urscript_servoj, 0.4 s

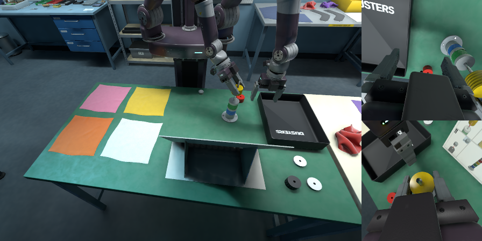R joints -60 34 31 93 0 -24 0, 334 280 1002, 36 62 -70, 87 -50 0, 48. L joints 37 25 32 100 0 23 -37, 347 403 969, 0 0 -100, 0 -100 0, 94. Torso joints 806. Base. Camera 981 114 1503, -64 -12 -76, -14 99 -4
servoj([-1.0427, 0.5934, 0.5395, 1.6227, 0.0022, -0.4137, -0.0078]) # right
rq_move(124) # right
servoj([0.6391, 0.4345, 0.5666, 1.7402, -0.0014, 0.4009, -0.6378]) # left
rq_move(0) # left
set_torso([0.806])
set_base([0.000, 0.000, 0.0000])

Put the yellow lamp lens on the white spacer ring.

servoj([-1.0432, 0.7072, 0.5709, 1.5523, 0.0025, -0.4897, -0.0078]) # right
rq_move(150) # right
set_base([0.000, 0.000, 0.0003])
